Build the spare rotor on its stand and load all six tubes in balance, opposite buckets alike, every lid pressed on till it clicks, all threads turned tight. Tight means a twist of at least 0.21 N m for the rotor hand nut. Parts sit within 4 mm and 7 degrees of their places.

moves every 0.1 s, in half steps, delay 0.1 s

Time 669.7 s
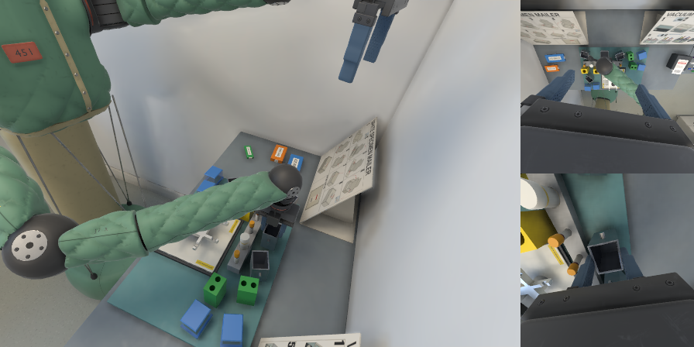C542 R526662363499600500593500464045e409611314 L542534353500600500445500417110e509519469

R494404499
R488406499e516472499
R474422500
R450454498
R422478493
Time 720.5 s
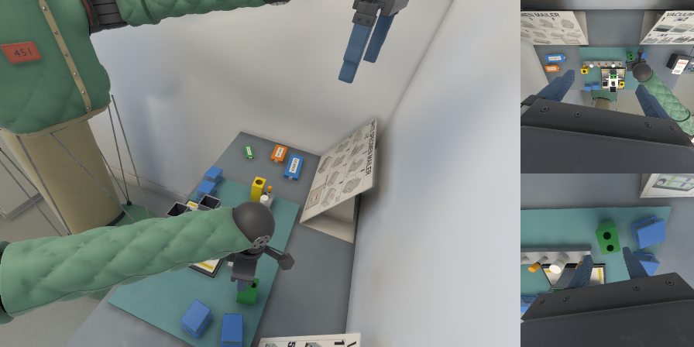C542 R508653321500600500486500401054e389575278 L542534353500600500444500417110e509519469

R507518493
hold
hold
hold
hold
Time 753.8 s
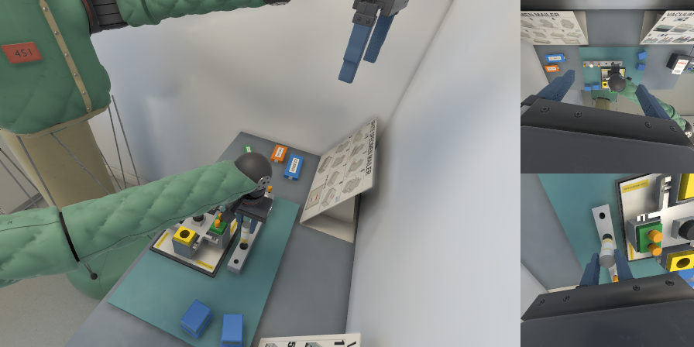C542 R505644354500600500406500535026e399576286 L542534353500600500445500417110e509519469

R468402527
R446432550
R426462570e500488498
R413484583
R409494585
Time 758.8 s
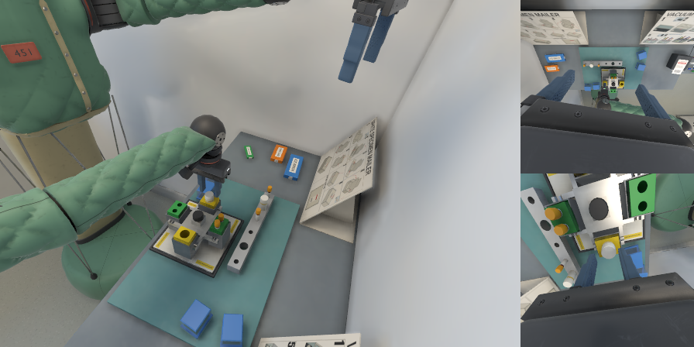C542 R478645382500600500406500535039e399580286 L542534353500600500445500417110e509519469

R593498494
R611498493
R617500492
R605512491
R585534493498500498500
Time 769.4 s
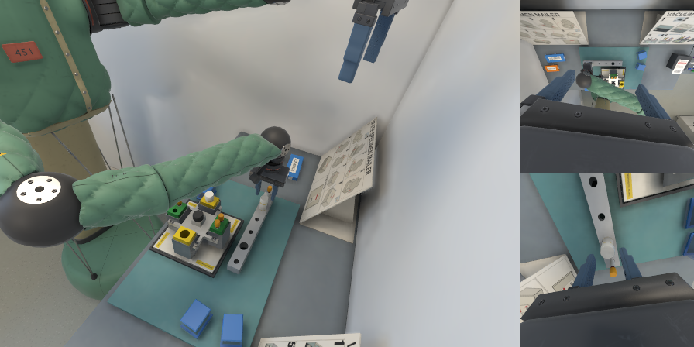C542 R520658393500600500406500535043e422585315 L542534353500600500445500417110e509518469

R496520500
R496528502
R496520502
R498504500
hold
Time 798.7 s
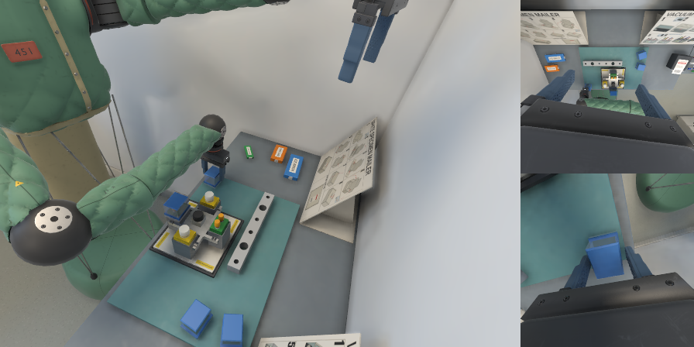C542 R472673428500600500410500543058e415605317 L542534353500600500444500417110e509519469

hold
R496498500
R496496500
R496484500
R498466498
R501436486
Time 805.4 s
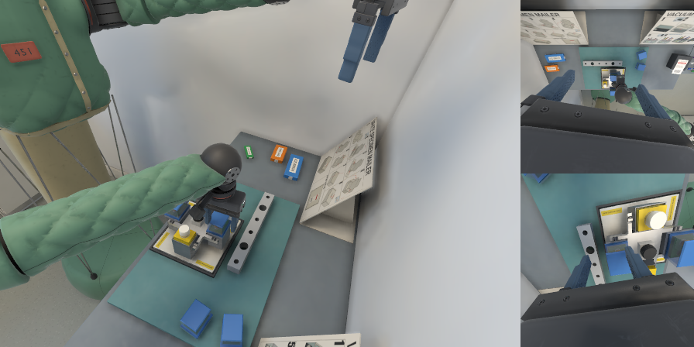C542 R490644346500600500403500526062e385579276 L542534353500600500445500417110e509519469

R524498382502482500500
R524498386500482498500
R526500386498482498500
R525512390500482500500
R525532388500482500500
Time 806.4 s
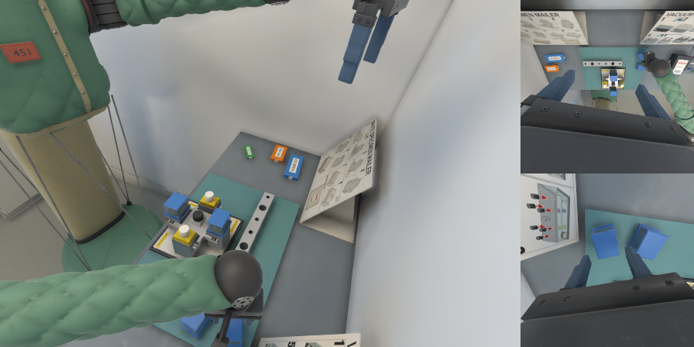C542 R502662298500600501400500500062e378582273 L542534353500600500444500417110e509519469

R498510500
hold
hold
hold
R502508502500498498500
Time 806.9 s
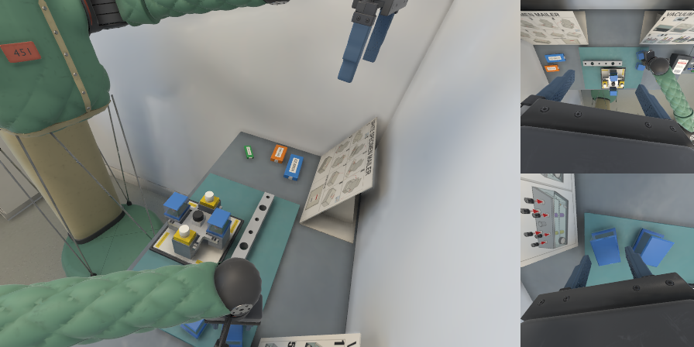C542 R501663297500600500400500500062e378583273 L542533353500600500444500417110e509519469

R502516504
R500524504500498500500
R498524502
R498532502
R498536502
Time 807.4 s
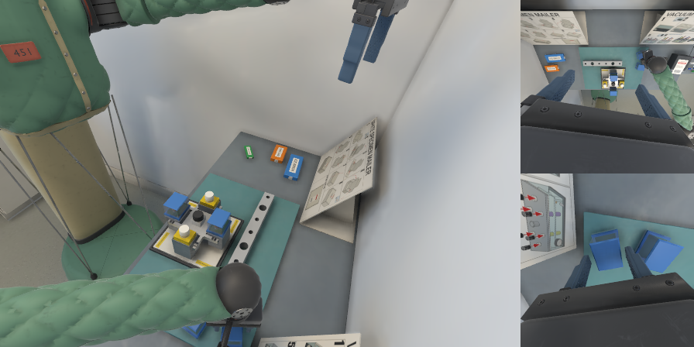C542 R502670298500600501400500499062e379586274 L542534353500600500445500417110e509519469

R498524502
hold
R498496500
hold
R496496500500500500474
hold
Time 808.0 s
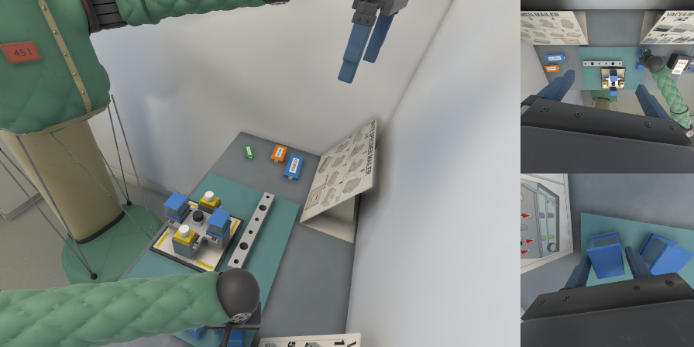C542 R502673298500600501400500499062e379588275 L542534353500600500444500417110e509519470

hold
hold
R500496502
R498484502
R496466506500498500500
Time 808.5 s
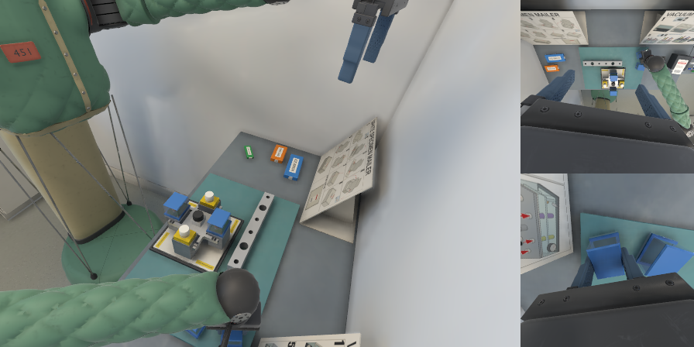C542 R502673298500600501400500499046e379588275 L542534353500600500445500417110e509519469

R487436517500490500500
R473410536500478500500
R455388562500460500500
R439380585500446500500
R429392600500436500500
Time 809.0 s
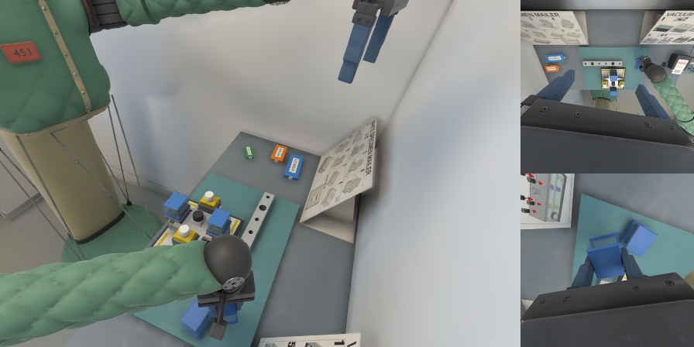C542 R494651309501600500404501473046e374577269 L542534353500600500445500417110e509519470

R423410606502432502500e485460485
R423442608502430502500
R423466608500430502500
R425488606500432502500
R427494604502434502500
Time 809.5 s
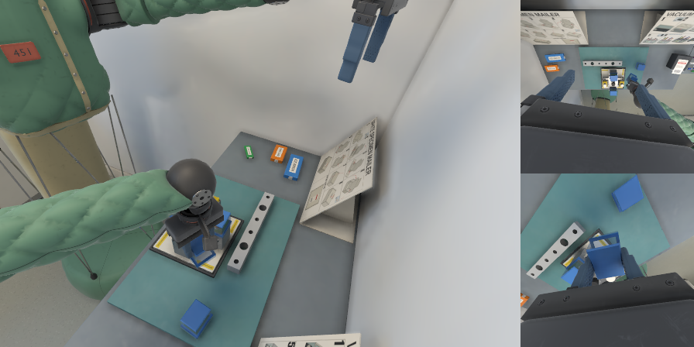C542 R474637335501600500436500423046e369570265 L542534353500600500445500417110e509519469

R436498589502442502500
R450500568502456500500
R468508544500472500500
R484514521
R493510507500496500500
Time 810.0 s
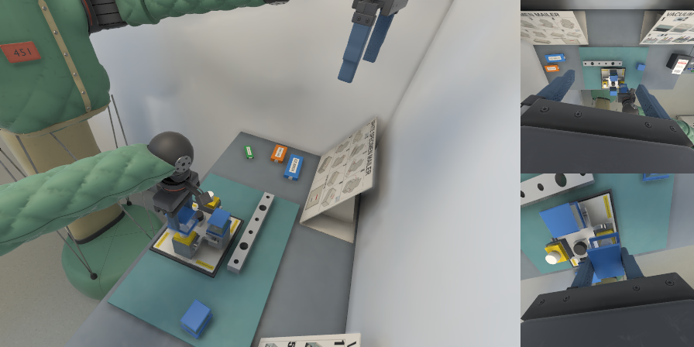C542 R464639350500600500465500406046e370571266 L542533353500600500445500417110e509519469

hold
hold
hold
R500510502
R500524500
R500536500
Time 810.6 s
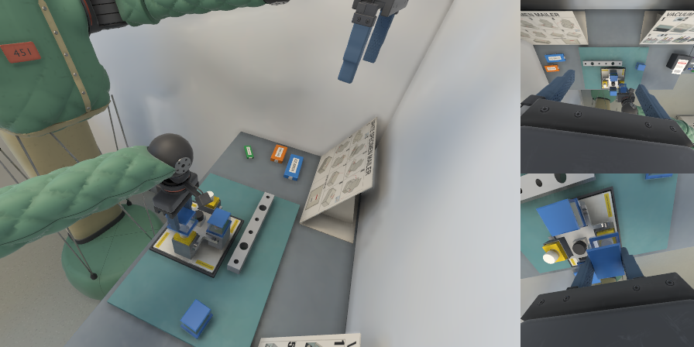C542 R463640350500600501465501406046e370572266 L542534353500600500445500417110e509519469

R498536500
R496536502
R496528502
R498520502
R498516502
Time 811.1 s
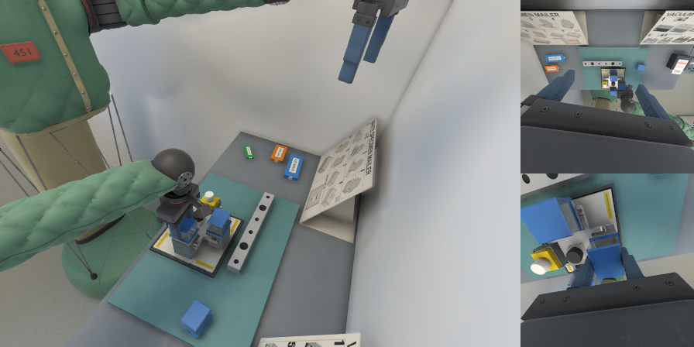C542 R464650350500600501465501406046e370577267 L542534353500600500445500417110e509519469

R498512500
R498510500
R500508502
hold
hold
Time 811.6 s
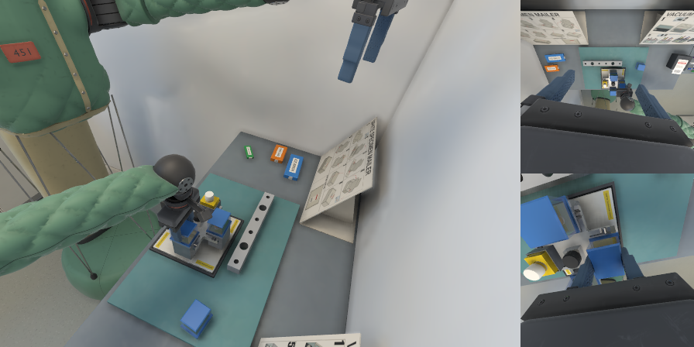C542 R464653350500600501465500406046e370578267 L542534353500600500445500417110e509519469

hold
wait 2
R498504502
R498508502
R498512502e508504505
R498516502e506508504
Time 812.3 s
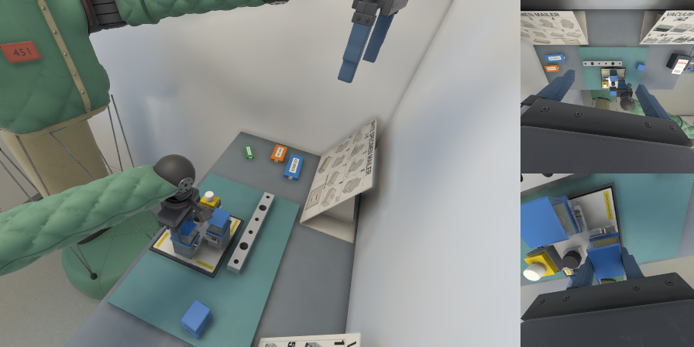C542 R464653350500600500465500406046e370578267 L542533353500600500445500417110e509519469

R498518502
hold
R498518502
R498516502
R498510502
R498504502
R498498502
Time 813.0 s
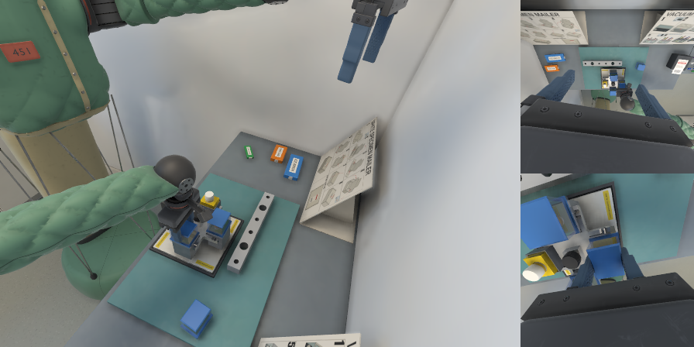C542 R464653350500600500465500406046e371578267 L542534353500600500445500417110e509519469

R498496502
hold
hold
R498496502500500500526
hold
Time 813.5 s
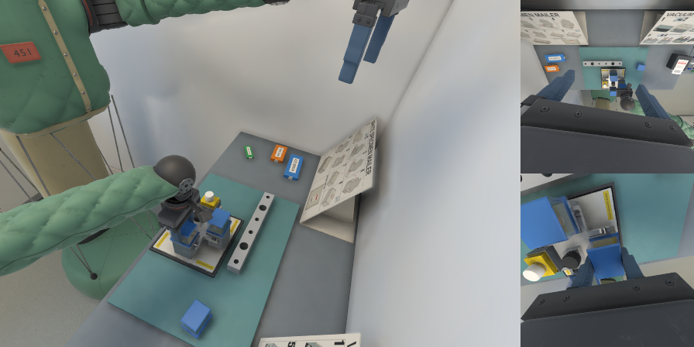C542 R464653350500600501465500406046e371578267 L542534353500600500445500417110e509519469

hold
R498496502
hold
hold
R498490500
R498478500
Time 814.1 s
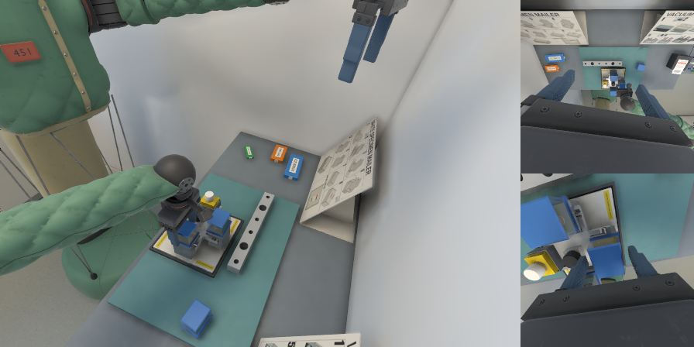C542 R464653350500600501465501406072e370577267 L542534353500600500445500417110e509519469

R500462498
R500450496
R506454480
R511474459500504500500
R520490433500506500500
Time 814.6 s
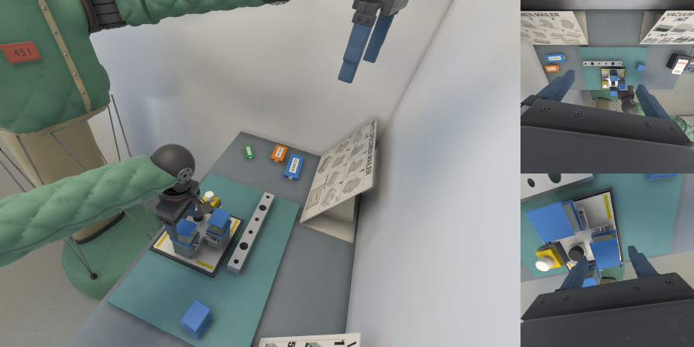C542 R464644348500600501465501406072e370573266 L542534353500600500444500417110e509519469

R528496410500508500500
R531498396500510500500
R531500392500510500500
R531512396498510498500
R533532396498510498500
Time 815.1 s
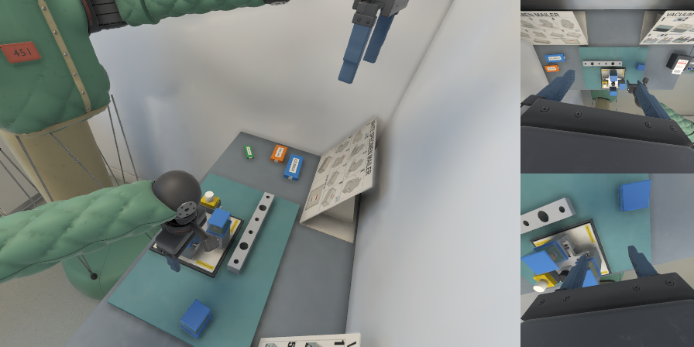C542 R473644323499600501458501409072e362571262 L542534353500600500445500417110e509519469

R528558410498510500500
R522578428498508500500
R516578449
R508558473e519530514
R503532492e515514509
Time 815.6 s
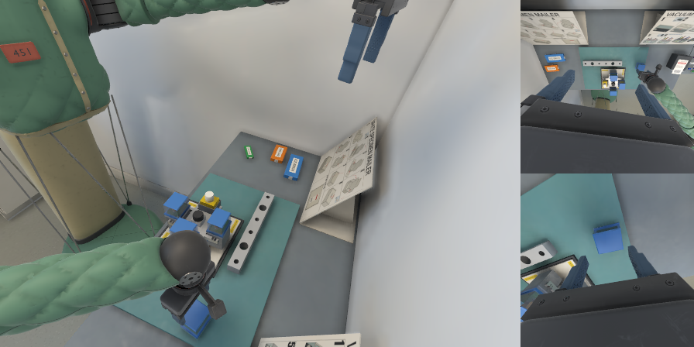C542 R479660304500600501452500412072e361578263 L542534353500600500445500417110e509519469

Re513508507
hold
R498496502500502500500
hold
R500498502
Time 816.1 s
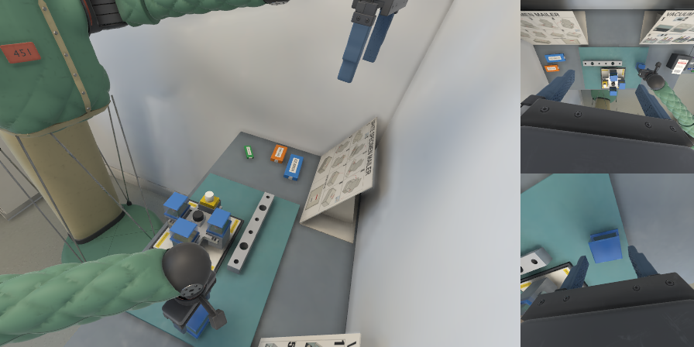C542 R479663303500600500451500413072e362578263 L542533353500600500444500417110e509519469

R500502502
R500512502
R500522502
R500524504
R500528502
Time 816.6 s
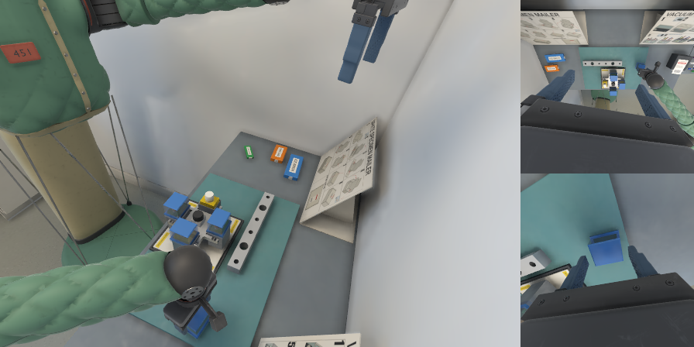C542 R479666303500600500451500413072e362580264 L542534353500600500445500417110e509519469

R498536502
R498532502
R498516502
hold
hold
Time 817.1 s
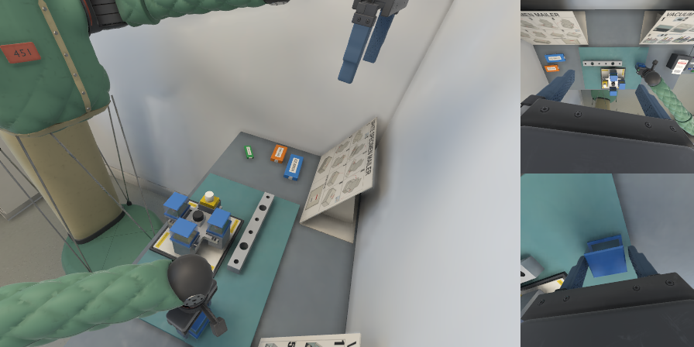C542 R479673303500600500451500413072e363583265 L542534353500600500445500417110e509519469

hold
R500496502500500500474
hold
hold
hold
hold
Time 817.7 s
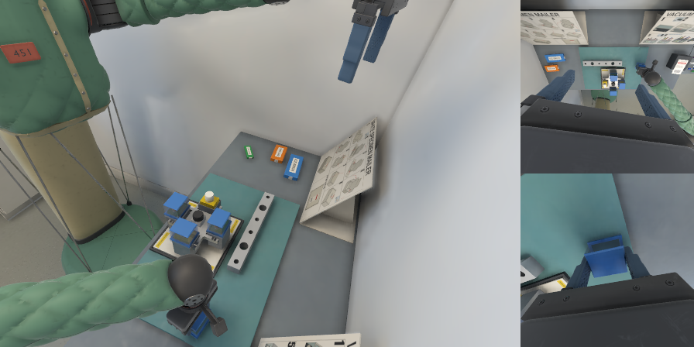C542 R479673303500600500451500413056e363583265 L542534353500600500445500417110e509519469

hold
R498490502
R498478502
R498452506500502500500
R499422514500506500500
R499396534500518500500
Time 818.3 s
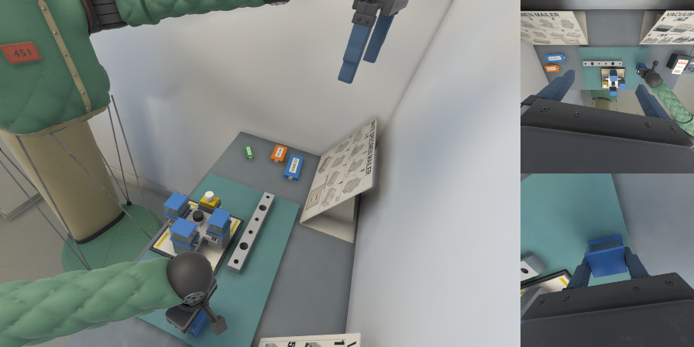C542 R479667304500600500450500413056e362579264 L542534353500600500445500417110e509519469

R497384562500530500500
R494384590500544500500
R495396610500554500500
R494422620500560502500
R496452624500560502500
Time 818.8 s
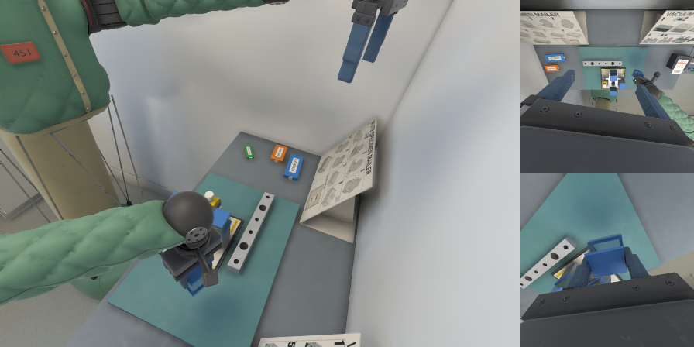C542 R479643320501600500427501431056e366572264 L542533353500600500445500417110e509519469

R496476622500562500500e563510533
R494490618500560500500e561516535
R494494622500562500500e565520540
R494498622500562500500
R494498622500562500500
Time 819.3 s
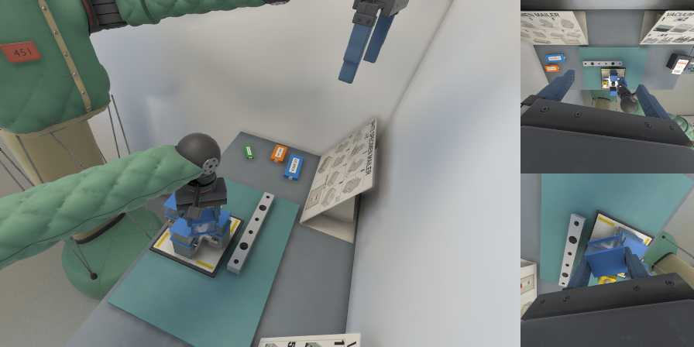C542 R477636354500600499401500484056e383574274 L542534353500600500444500417110e509519469

R492498620502560498500
R493498606502554498500
R495498588500546500500
R495504558500530500500
R495514532500516500500
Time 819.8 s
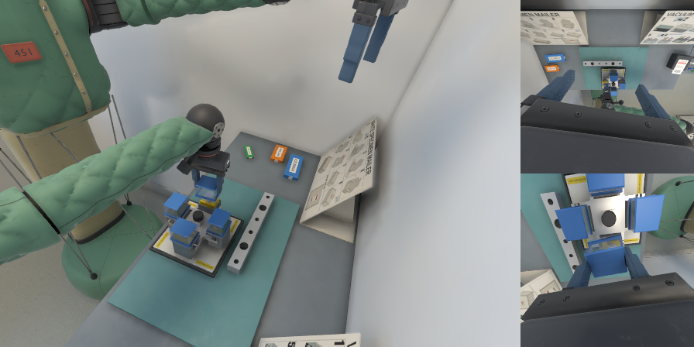C542 R476636381500600500405500530056e397580285 L542534353500600500444500417110e509519469

R495514510
R496506502500502500500
R498498500
hold
hold
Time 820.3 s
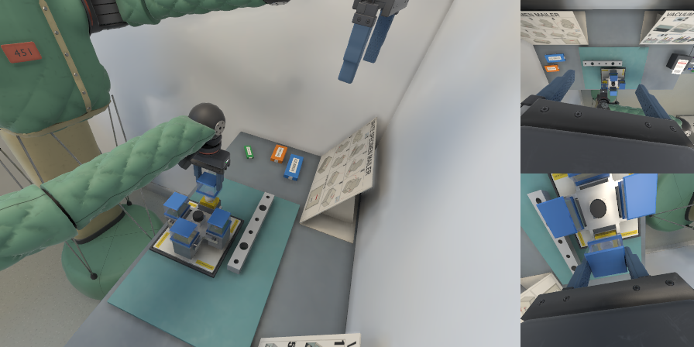C542 R476639383500600500406500535056e397582286 L542534353500600500444500417110e509519469

R498508498
R496516496
R496516496
R496512498
R498520500
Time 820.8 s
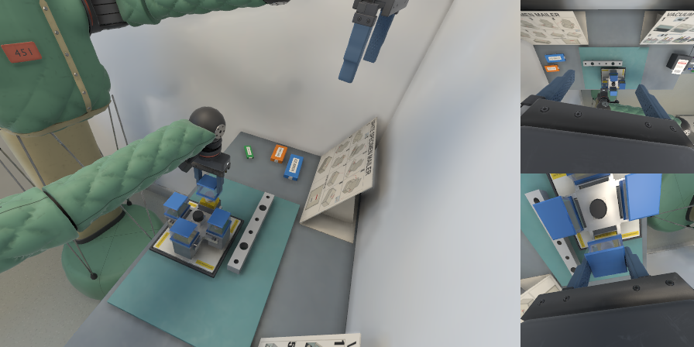C542 R476642383500600499406500534056e397583286 L542534353500600500445500417110e509519469

R498532502
R496534502
R496530500
R498520498
R498516500
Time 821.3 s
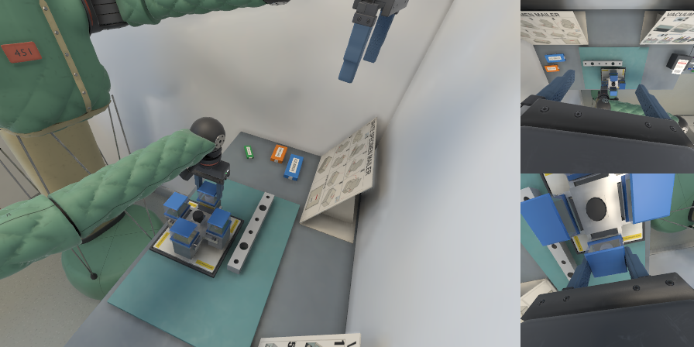C542 R476649383500600499406500534056e396587286 L542534353500600500445500417110e509519469

R498512500
R496510500
R496508502
hold
R498500500
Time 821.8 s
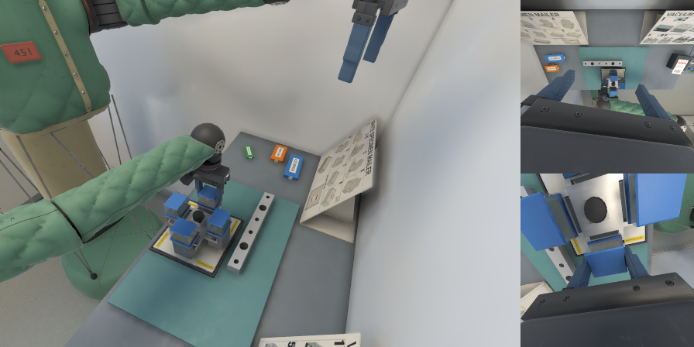C542 R476653383500600499406500534056e396588287 L542534353500600500445500417110e509519469

hold
hold
hold
R496504500
R496508500
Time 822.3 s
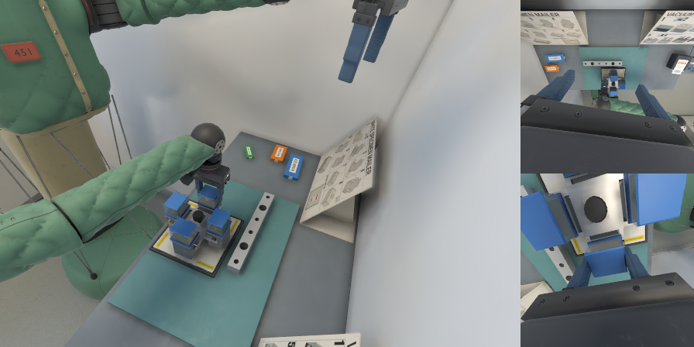C542 R476653383500600500406500534056e396588287 L542534353500600500445500417110e509519469

R496512500
R496516500
R496518500
R496518500
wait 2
R498510500
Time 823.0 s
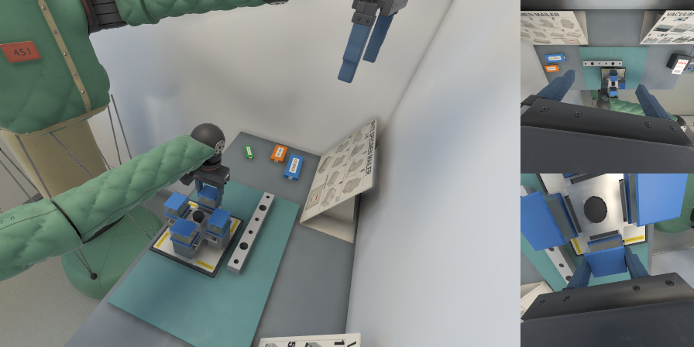C542 R476653383500600499406500534056e396589287 L542534353500600500445500417110e509519469

R496504500
R496500500
R496496500
hold
hold
hold
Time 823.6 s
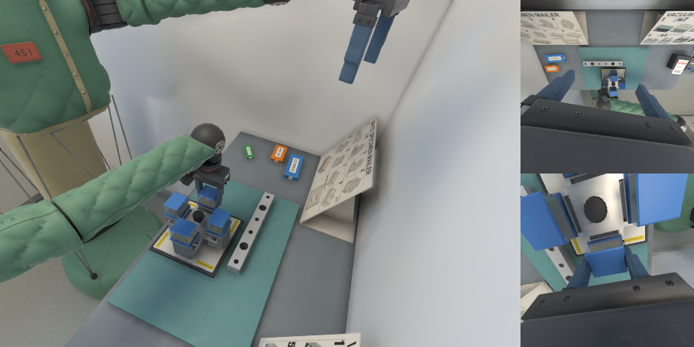C542 R476653383500600499406500534056e396589287 L543534353500600500445500417110e509519469

hold
R496494500
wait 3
R496496500500500500520
hold
hold
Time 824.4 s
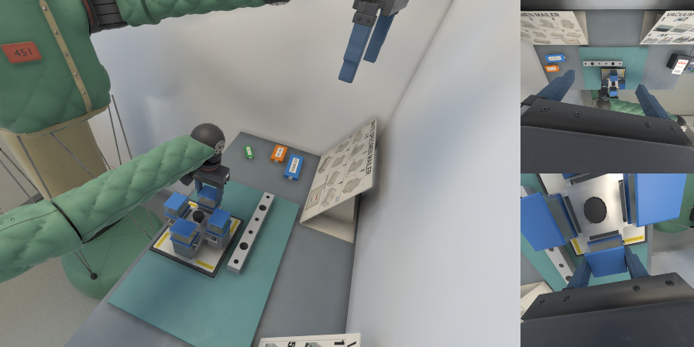C542 R476653383500600500406500534056e396589287 L542534353500600500444500417110e509519469

hold
hold
R498498500
R498490500
R498478500
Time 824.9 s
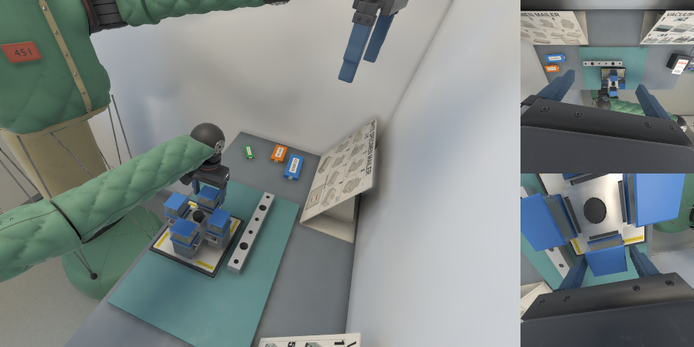C542 R476653383499600500406500534076e396588287 L542534353500600500445500417110e509519469

R490452503
R475424508
R450398518
R417384531
R403388536
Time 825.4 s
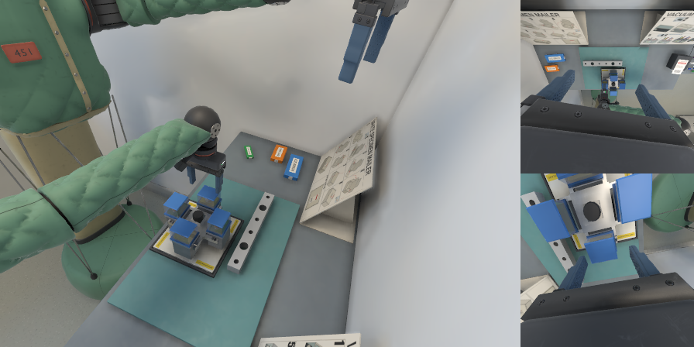C542 R469636385500600500406500534076e395580283 L542534353500600500444500417110e509519469

R407402534502502500500
R432430524
R461462513
R484484505
hold
